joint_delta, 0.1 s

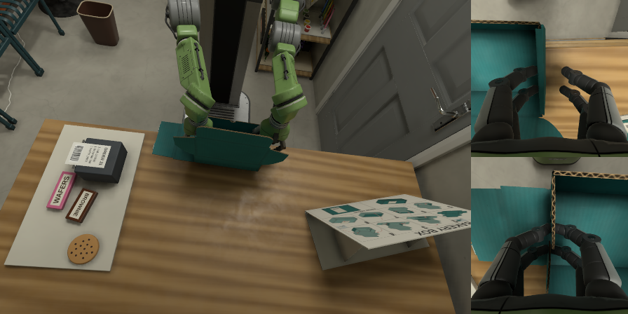R joints -14 18 56 17 40 -117 -37, 573 -65 847, -8 0 -100, -2 100 0, 0, tips 19 -2 144, 18 12 144, -18 6 139, -18 -8 139. L joints -2 13 49 43 50 -134 -41, 590 177 891, 0 0 -100, 6 100 0, 36, tips 18 26 147, 18 -26 147, -18 -26 147, -18 26 147. Torso joints 720. Base. Camera 1019 -14 1637, -44 10 -89, -5 99 13

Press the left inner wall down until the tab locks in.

R500501498499500501499500t500509495i500488495m500488493r500512494 L500498529489520471520499t500501501i500500500r500501500 B500500500
